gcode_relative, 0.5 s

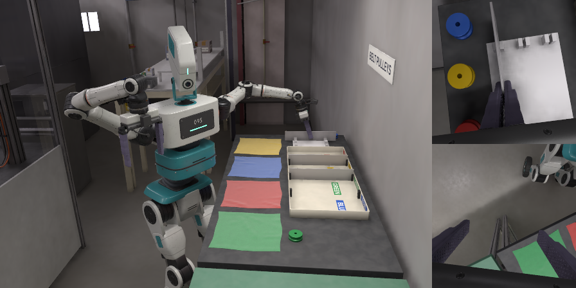R 314 -400 317, 0 0 -100, 0 100 0, 128. L 234 782 37, 24 18 -95, 60 -80 0, 4. Base. Camera 1429 -1098 844, -68 64 -36, 70 72 -5

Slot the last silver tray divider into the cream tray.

T2 G91 G1 X6.9 Y-9.2 Z45.7 A0.0 B0.0 C0.0 S0.0
